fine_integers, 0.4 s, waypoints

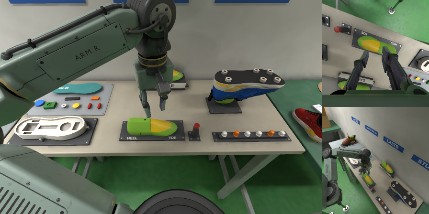R 522 129 142, 0 1 -100, -59 81 0, 36. Base. Head 17 47. Camera 232 23 469, 65 20 -73, 29 -96 0
52163,12921,14156,-9714,29811,62,3576,0,0,0,2913,8202

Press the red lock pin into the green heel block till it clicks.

52807,9141,14851,-2868,31286,55,3578,-15,20,0,2887,8194
